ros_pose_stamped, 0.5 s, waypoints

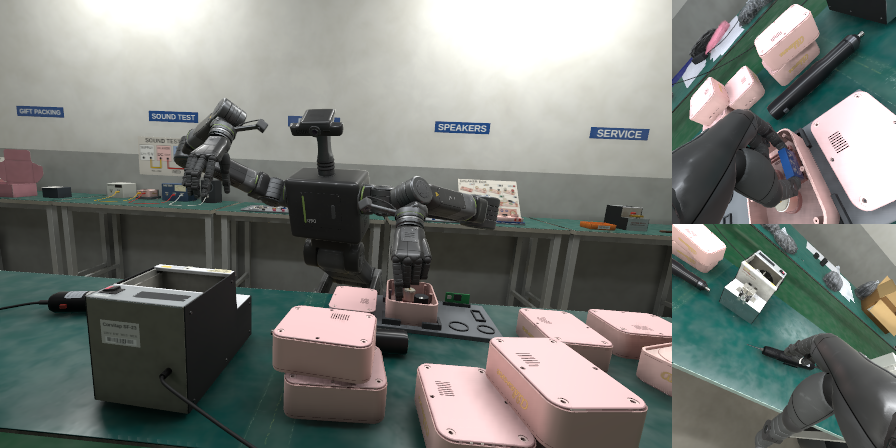R 572 -112 234, 0 0 -100, 98 18 0, 96, tips 15 -12 123, 21 106 124, 4 106 125, -13 107 122, -28 104 102. L 587 357 56, 0 0 -100, -99 -17 0, 21, tips 14 -21 124, 14 -71 125, 7 -44 63, -11 -43 56, -22 -42 51. Base. Camera 1222 432 303, -93 -32 -17, -33 94 5
right_pose: {position: {x: 0.5716, y: -0.1121, z: 0.2336}, orientation: {x: -0.642, y: -0.767, z: 0.000, w: 0.000}}
right_gripper: {position: 0.0960}
right_thumb: {thumb_x: 0.0150, thumb_y: -0.0121, thumb_z: 0.1231}
right_index: {index_x: 0.0211, index_y: 0.1057, index_z: 0.1242}
right_middle: {middle_x: 0.0040, middle_y: 0.1064, middle_z: 0.1253}
right_ring: {ring_x: -0.0125, ring_y: 0.1067, ring_z: 0.1216}
right_little: {little_x: -0.0282, little_y: 0.1044, little_z: 0.1022}
left_pose: {position: {x: 0.5867, y: 0.3566, z: 0.0555}, orientation: {x: -0.765, y: 0.645, z: -0.001, w: 0.002}}
left_gripper: {position: 0.0213}
left_thumb: {thumb_x: 0.0142, thumb_y: -0.0214, thumb_z: 0.1242}
left_index: {index_x: 0.0143, index_y: -0.0708, index_z: 0.1250}
left_middle: {middle_x: 0.0067, middle_y: -0.0444, middle_z: 0.0630}
left_ring: {ring_x: -0.0106, ring_y: -0.0429, ring_z: 0.0562}
left_little: {little_x: -0.0221, little_y: -0.0418, little_z: 0.0511}
base: {forward: 0.0000, left: 0.0000, turn_left: 0.000}

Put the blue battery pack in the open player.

right_pose: {position: {x: 0.5716, y: -0.1118, z: 0.2340}, orientation: {x: -0.642, y: -0.767, z: 0.000, w: 0.000}}
right_thumb: {thumb_x: 0.0149, thumb_y: -0.0120, thumb_z: 0.1231}
right_index: {index_x: 0.0211, index_y: 0.1056, index_z: 0.1242}
right_middle: {middle_x: 0.0039, middle_y: 0.1063, middle_z: 0.1253}
right_ring: {ring_x: -0.0126, ring_y: 0.1067, ring_z: 0.1216}
right_little: {little_x: -0.0282, little_y: 0.1043, little_z: 0.1022}
left_pose: {position: {x: 0.5860, y: 0.3563, z: 0.0569}, orientation: {x: -0.764, y: 0.645, z: -0.001, w: 0.002}}
left_gripper: {position: 0.0282}
left_thumb: {thumb_x: 0.0143, thumb_y: -0.0172, thumb_z: 0.1243}
left_index: {index_x: 0.0143, index_y: -0.0751, index_z: 0.1251}
left_middle: {middle_x: 0.0067, middle_y: -0.0434, middle_z: 0.0670}
left_ring: {ring_x: -0.0106, ring_y: -0.0409, ring_z: 0.0592}
left_little: {little_x: -0.0212, little_y: -0.0398, little_z: 0.0531}
base: {forward: 0.0001, left: 0.0000, turn_left: 0.000}
